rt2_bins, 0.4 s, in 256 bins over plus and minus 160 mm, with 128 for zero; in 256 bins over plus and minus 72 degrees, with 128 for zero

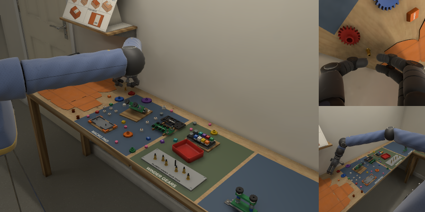R 797 413 833, -2 53 -85, -89 38 25, 19, tips 0 -21 158, 15 20 160, -15 20 160. Base. Camera 223 -1321 1699, 37 79 -49, 91 -42 1

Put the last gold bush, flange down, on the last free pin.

0 129 128 125 128 128 128 224 128 129 128 128 127 128 128 128 128 128 128 128
